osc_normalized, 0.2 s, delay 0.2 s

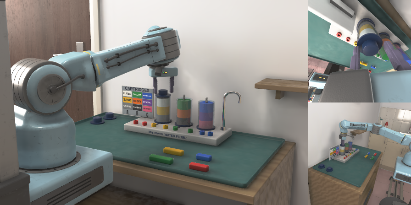R 729 89 160, 0 0 -100, 73 -69 0, 52. Base. Camera -558 -664 445, 84 50 -22, 51 -86 0

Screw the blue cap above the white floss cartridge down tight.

[0.007, 0.003, 0.000, 0.003, 0.001, -0.117, 0.17, 0.000, 0.000, 0.000]
